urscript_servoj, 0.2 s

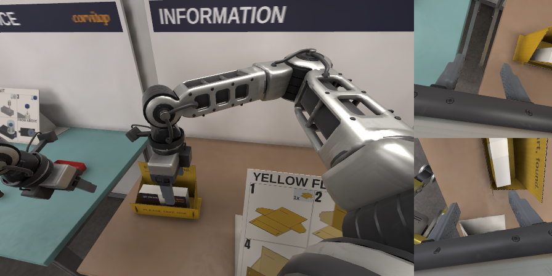R joints 106 40 -101 119 -80 83 27, 367 -123 201, 1 0 -100, 77 -64 0, 78. L joints 94 35 -100 94 -97 60 -157, 537 92 161, 32 -25 -91, -62 -78 -1, 59. Torso joints 471. Base. Camera 113 -49 513, 69 -46 -56, -56 -83 0
servoj([1.8559, 0.6995, -1.7705, 2.0745, -1.3923, 1.4504, 0.4626]) # right
rq_move(75) # right
servoj([1.6437, 0.6092, -1.7455, 1.6406, -1.6878, 1.0495, -2.7330]) # left
rq_move(117) # left
set_torso([0.471])
set_base([0.000, 0.000, 0.0000])

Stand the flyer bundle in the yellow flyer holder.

servoj([1.9314, 0.7425, -1.7536, 2.1691, -1.3138, 1.4768, 0.5097]) # right
servoj([1.6449, 0.6089, -1.7450, 1.6402, -1.6870, 1.0510, -2.7330]) # left
set_base([0.000, 0.000, 0.0002])
